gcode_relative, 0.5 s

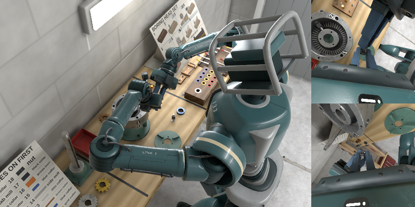R 399 -25 212, -6 82 -56, -62 -47 -63, 15. L 392 4 203, -1 -43 -90, -96 -24 12, 18. Base. Camera -70 725 1219, 35 -55 -76, -85 -53 0

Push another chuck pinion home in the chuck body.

T1 G91 G1 X-0.4 Y0.9 Z-0.4 A0.0 B0.0 C0.0 S34.4
T2 G91 G1 X0.0 Y0.0 Z0.0 A0.0 B0.0 C0.0 S0.0
